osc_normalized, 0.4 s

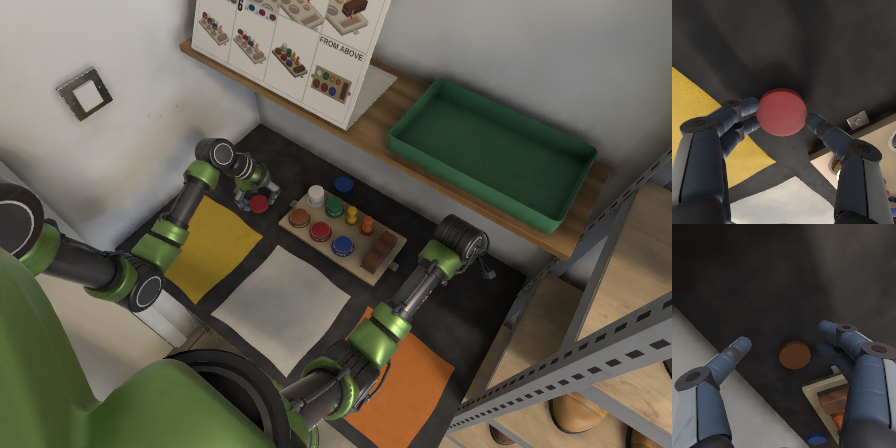R 668 -299 71, 0 0 -100, -93 36 0, 73, tips 0 -46 145, 12 45 146, -12 44 146. L 543 255 28, 0 0 -100, 75 -67 0, 49, tips 0 32 145, 12 -35 147, -12 -34 147. Base. Camera 131 -308 991, 43 30 -85, 59 -80 1

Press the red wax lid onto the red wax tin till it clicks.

[0.000, 0.000, 0.000, 0.000, 0.000, 0.000, -0.17, 0.000, 0.000, 0.000, 0.000, 0.000, 0.000, 0.000, 0.000, 0.000, 0.035, -0.212, 0.164, 0.000, 0.000, 0.000, 0.45, 0.000, 0.000, 0.000, 0.000, 0.000, 0.000, 0.000, 0.000, 0.000, 0.000, 0.000, 0.000]
